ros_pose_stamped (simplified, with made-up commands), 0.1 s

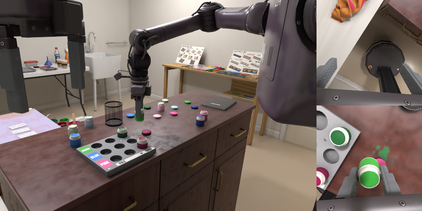R 519 -313 102, 0 0 -100, 17 -99 0, 37. L 451 244 341, 0 0 -100, 0 -100 0, 110. Base. Camera 229 509 429, 24 -92 -32, -97 -26 3
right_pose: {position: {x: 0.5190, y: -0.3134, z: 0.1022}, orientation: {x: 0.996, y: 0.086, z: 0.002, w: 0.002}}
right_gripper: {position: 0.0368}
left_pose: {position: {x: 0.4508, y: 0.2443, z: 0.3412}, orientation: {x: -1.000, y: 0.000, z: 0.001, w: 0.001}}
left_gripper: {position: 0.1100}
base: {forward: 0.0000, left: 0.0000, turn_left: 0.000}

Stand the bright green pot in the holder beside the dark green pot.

right_pose: {position: {x: 0.5486, y: -0.2679, z: 0.1093}, orientation: {x: 0.996, y: 0.086, z: 0.004, w: 0.001}}
right_gripper: {position: 0.0002}
left_pose: {position: {x: 0.4506, y: 0.2444, z: 0.3418}, orientation: {x: -1.000, y: 0.000, z: 0.001, w: 0.000}}
